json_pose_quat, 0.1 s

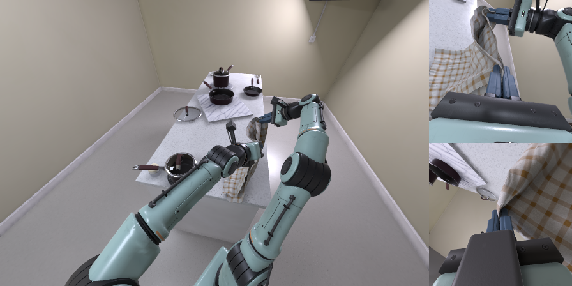R 229 -669 1208, 74 -7 -66, -41 74 -53, 7. L 138 -446 1248, -4 -91 -42, -82 -21 53, 7. Camera 10 -61 1623, 48 -54 -69, -75 -67 0
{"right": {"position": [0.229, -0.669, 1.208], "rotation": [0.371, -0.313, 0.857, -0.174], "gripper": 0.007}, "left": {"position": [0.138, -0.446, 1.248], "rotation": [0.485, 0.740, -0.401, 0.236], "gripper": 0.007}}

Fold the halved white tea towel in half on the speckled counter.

{"right": {"position": [0.216, -0.677, 1.192], "rotation": [0.324, -0.315, 0.878, -0.161]}, "left": {"position": [0.128, -0.451, 1.223], "rotation": [0.495, 0.739, -0.399, 0.222], "gripper": 0.006}}
